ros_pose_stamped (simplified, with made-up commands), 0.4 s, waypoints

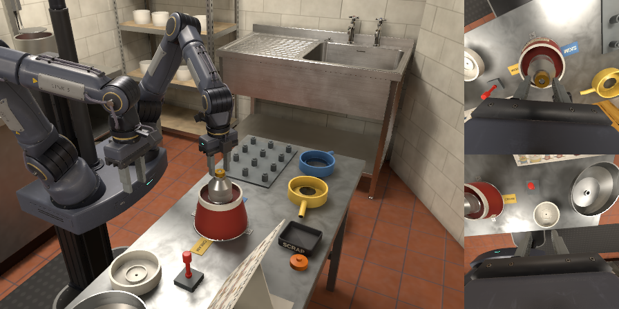R 402 -229 316, 0 0 -100, 1 -100 0, 40. L 470 62 212, 0 0 -100, 41 91 0, 44. Base. Camera 977 -809 839, -41 77 -50, 88 47 -1
right_pose: {position: {x: 0.4018, y: -0.2292, z: 0.3159}, orientation: {x: -1.000, y: -0.003, z: 0.000, w: 0.002}}
right_gripper: {position: 0.0400}
left_pose: {position: {x: 0.4696, y: 0.0618, z: 0.2117}, orientation: {x: -0.212, y: -0.977, z: -0.002, w: 0.001}}
left_gripper: {position: 0.0444}
base: {forward: 0.0000, left: 0.0000, turn_left: 0.000}

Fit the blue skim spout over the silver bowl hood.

right_pose: {position: {x: 0.4015, y: -0.2294, z: 0.3160}, orientation: {x: -1.000, y: -0.003, z: 0.000, w: 0.002}}
left_pose: {position: {x: 0.4894, y: 0.1176, z: 0.2406}, orientation: {x: -0.149, y: -0.989, z: -0.002, w: 0.001}}
base: {forward: -0.0001, left: 0.0002, turn_left: 0.000}
